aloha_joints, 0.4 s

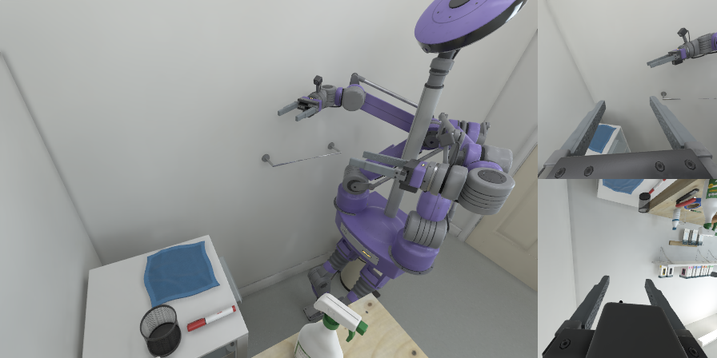R joints 46 -41 67 92 67 89, 335 -209 444, 92 37 -11, -36 93 5, 64. L joints 34 -21 74 87 100 72, 326 118 450, 40 -91 -11, -91 -38 -16, 80. Torso joints 277. Camera 789 479 733, -41 -72 -56, -89 45 7
[0.601, -0.373, 1.299, 1.515, 1.750, 1.263, 1.00, 0.798, -0.718, 1.177, 1.601, 1.173, 1.554, 0.81, 0.277]

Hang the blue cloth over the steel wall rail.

[0.601, -0.373, 1.300, 1.515, 1.751, 1.263, 1.00, 0.646, -0.625, 1.281, 1.549, 1.117, 1.375, 0.55, 0.277]
